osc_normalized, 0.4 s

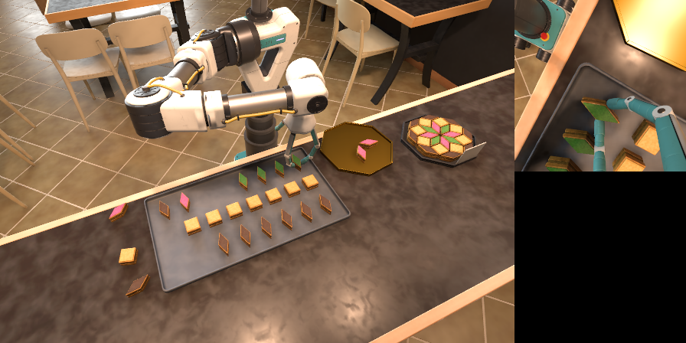R 431 -87 24, 0 0 -100, 100 -5 0, 102, tips 0 -138 177, 16 8 201, -15 7 202. Base. Camera 950 -452 721, -59 26 -77, 44 90 -4

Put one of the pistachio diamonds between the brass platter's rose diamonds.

[0.028, 0.098, 0.233, 0.002, 0.002, 0.062, 0.00, 0.000, 0.000, 0.000, 0.000, 0.000, 0.000, 0.000, 0.000, 0.000, 0.000, 0.000, 0.000]
